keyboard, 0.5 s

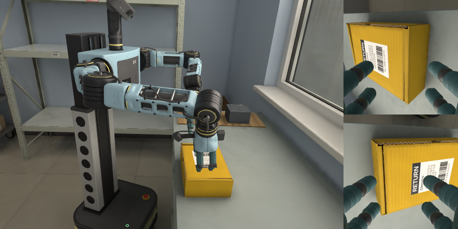R 112 401 616, 7 92 38, -6 -38 92, 54, tips 19 -36 132, 19 34 131, -19 34 132, -19 -34 131. L 113 426 876, 6 74 -67, 0 67 74, 63, tips 19 40 131, 19 -40 131, -19 -39 131, -19 39 131. Base. Camera 1331, 1 38 92, 100 -3 0

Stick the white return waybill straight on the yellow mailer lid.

R> a33 r26 s72 k1 l4 z8 index 0 1 0 L> a45 r45 w42 i18 q2 l6
